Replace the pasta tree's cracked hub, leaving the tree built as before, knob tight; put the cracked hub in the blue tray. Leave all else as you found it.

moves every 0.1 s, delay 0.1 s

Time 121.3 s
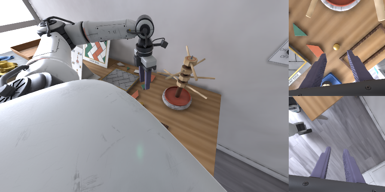C548 R615552246500600500596500527032e605507175 L499596352500600500543500410054e425531345 E553549

L491557498500504500500
L494554498500503500500
L496542499500502499500
L498528500501502499500
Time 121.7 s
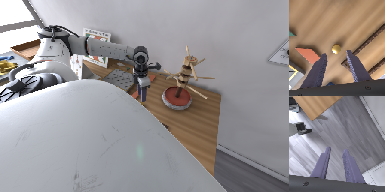C548 R615552246500600500596500527032e605507175 L495621351499600499538500407051e422536344 E553549

L500514500
hold
hold
hold
hold
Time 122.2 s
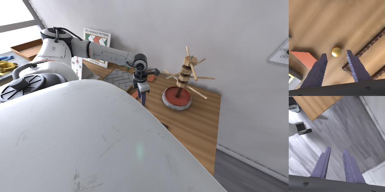C548 R615552246500600500596500527032e605507175 L495626351500600500537500407051e423537344 E553549

L499510501
L499520501e506499504
L499523501e509500505
L501521501e508501504
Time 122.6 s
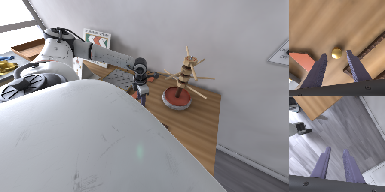C548 R615552246500600500596500527032e605507175 L495632352500600500537500407051e424537345 E553549

L500518500
L500512499
L499506500
hold
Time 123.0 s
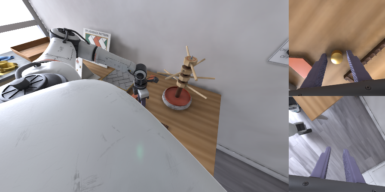C548 R615552246500600500596500527032e605507175 L495639351500600500537500407051e427538346 E553549

L500500500
hold
L500500500499500500460
L500500500499501500460
L500500500500500500460
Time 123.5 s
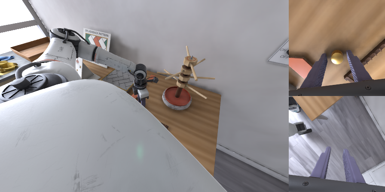C548 R615552246500600500596500527032e605507175 L494639352500600500537500407051e427538346 E553549

L500500500500500500461
hold
hold
L500498500
L500486500
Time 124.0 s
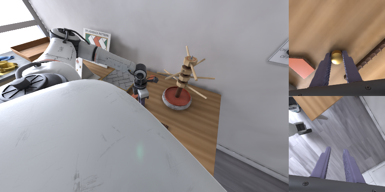C548 R615552246500600500596500527032e605507175 L494639352500600499536499407029e427538346 E553549

L501471500500499500500
L501462500500494500500
L503459500500486501500
L509453502500472501500
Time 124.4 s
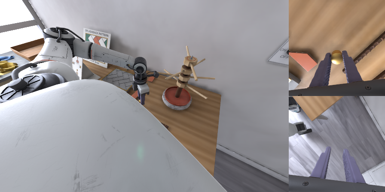C548 R615552246500600500596500527032e605507175 L495628352501600500540500408029e423537344 E553549

L516446504500461501500
Re500501500 L524444505500456500500e519485509
L530446507500455500500
L534448508500454500500
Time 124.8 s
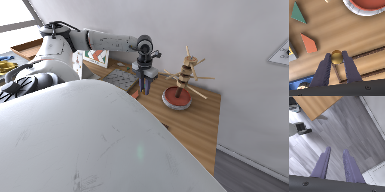C548 R615552246500600500596500527032e605507175 L501605353500600500581500442029e427532346 E553549

L537450508500454501500
L539452509500454500500e542473507
L541454510500454500500
L543455510500454500500
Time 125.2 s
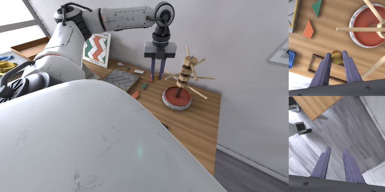C548 R615552246500600500596500527032e605507175 L517583357500600499600500508029e443522350 E553549

L545457510501454500500
L546460511501454500500
L547463511501455500500
L547468511501458500500
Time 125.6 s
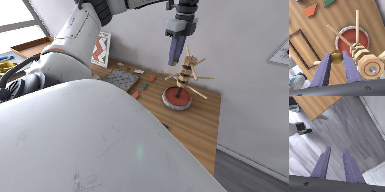C548 R615552246500600500596500527032e605507175 L537563362499600499570501571029e465511349 E553549

L544476511501462499500
L531492509501472499500
L518504506501482500500
L507506504501491500500
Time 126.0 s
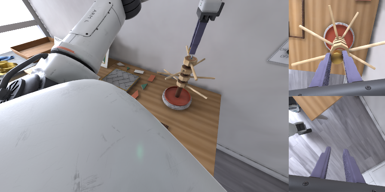C548 R615552246500600500596500527032e605507175 L555553366500600499522501597029e487505342 E553549

L502502502
hold
hold
L500501500
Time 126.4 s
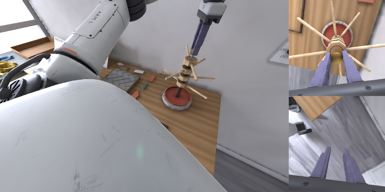C548 R615552246500600500596500527032e605507175 L557555367500600499514501599029e489506341 E553549

L500502500500499500500
L499503500
L499504500
L500504500
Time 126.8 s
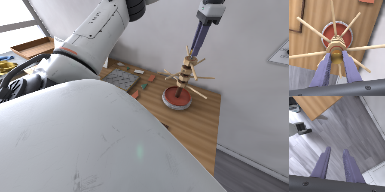C548 R615552246500600500596500527032e605507175 L557556367500600500513500599029e489506341 E553549

L500504500
L500504500
L500504500
L500504500
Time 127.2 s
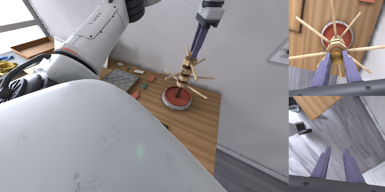C548 R615552246500600500596500527032e605507175 L557558367500600500514500599029e488507342 E553549

L500503500
L500502500
hold
hold
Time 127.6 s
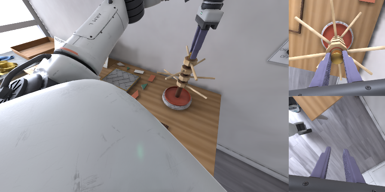C548 R615552246500600500596500527032e605507175 L557559367500600500513500599029e488508342 E553549

L500501500500523499500e498499501
L500501500500547499500
L500501500500554500500
L500501501500554500500
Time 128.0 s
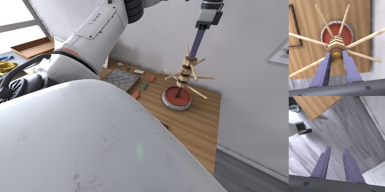C548 R615552246500600500596500527032e605507175 L557559367500600500556500583029e488508342 E553549

L500501501500554500500
L500501501500554500500
L500501500500555499500
L500501500500555499500
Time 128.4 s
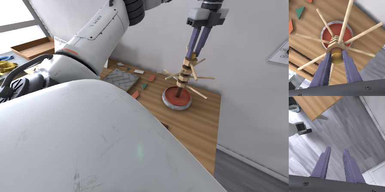C548 R615552246500600500596500527032e605507175 L557559367500600500599500515029e488509343 E553549

L500501500500554500500
L501501501500554500500
L501501501500555499500e499501501
L500501501500555499500
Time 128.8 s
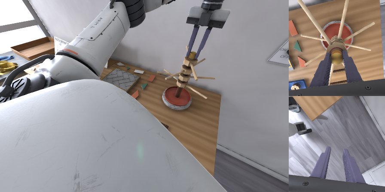C548 R615552246500600500596500527032e605507175 L557559367500600500577500437029e489511343 E553549

L500501500500554500500
L500501500500554500500
L501501500500555500500
L500501500500555500500
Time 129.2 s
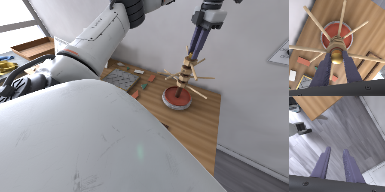C548 R615552246500600500596500527032e605507175 L557559367500600500505500400029e488511344 E553549

L500501500500554500500
L500501500500554500500
L500501500500555500500
L500501500500555500500e500499500
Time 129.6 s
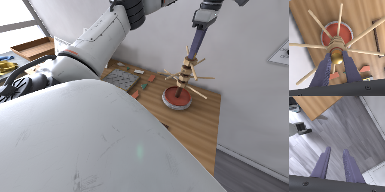C548 R615552246500600500596500527032e605507175 L557559367500600500429500429029e488513344 E553549

L500501500500555500500
L500501500500554500500
L500501500500554500500
L500500500500555500500
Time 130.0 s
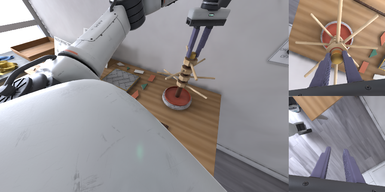C548 R615552246500600500596500527032e605507175 L557559367500600500400500505029e488513344 E553549

L500500500500555500500
L500501500500551500511
L500501500500531500500
L500501500500510500500
